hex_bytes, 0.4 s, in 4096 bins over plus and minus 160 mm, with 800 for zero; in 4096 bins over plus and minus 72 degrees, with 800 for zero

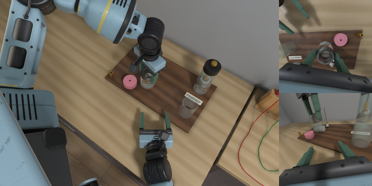R 60 724 278, 0 27 96, 100 -1 0, 80. L 35 651 417, 0 100 0, -62 0 79, 57. Base. Camera 774, 0 89 46, 100 -1 0

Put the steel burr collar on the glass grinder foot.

80080080080080080045D8686AE8897FF80038594F800800800
